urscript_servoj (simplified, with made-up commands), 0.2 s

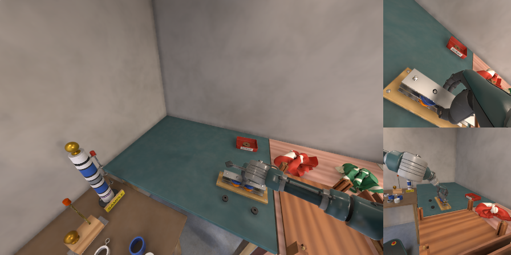R joints 57 64 -79 110 32 -70 83, 530 -282 853, 0 0 -100, 90 -43 0, 41, tips 15 18 125, 24 74 125, 6 74 125, -10 43 56, -22 42 51. Torso joints 713. Base. Camera 141 -6 1453, 82 -1 -57, -2 -100 0
servoj([0.9905, 1.1159, -1.3719, 1.9250, 0.5587, -1.2178, 1.4533])
rq_move(145)
set_thumb([0.015, 0.018, 0.125])
set_index([0.024, 0.074, 0.125])
set_middle([0.006, 0.074, 0.125])
set_ring([-0.010, 0.043, 0.056])
set_little([-0.022, 0.042, 0.051])
set_torso([0.713])
set_base([0.000, 0.000, 0.0000])

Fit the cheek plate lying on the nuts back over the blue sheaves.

servoj([1.0064, 1.1260, -1.3588, 1.9467, 0.5799, -1.2407, 1.4412])
rq_move(108)
set_thumb([0.015, 0.011, 0.125])
set_index([0.024, 0.082, 0.125])
set_middle([0.006, 0.082, 0.125])
set_ring([-0.010, 0.041, 0.060])
set_little([-0.021, 0.039, 0.054])
